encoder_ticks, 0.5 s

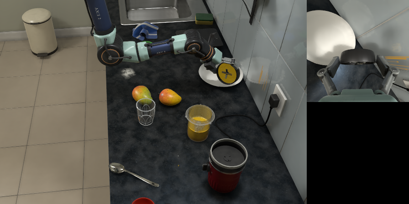R joints 2 1 99 9 -55 -64, 513 12 111, 70 10 -70, 63 -54 55, 95. Torso joints 479. Camera 70 -1102 1004, 9 73 -68, 99 -12 0
2071,2061,3173,2150,1417,1324,95,479

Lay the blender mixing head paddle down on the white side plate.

2007,2080,3067,2341,1617,1557,90,479
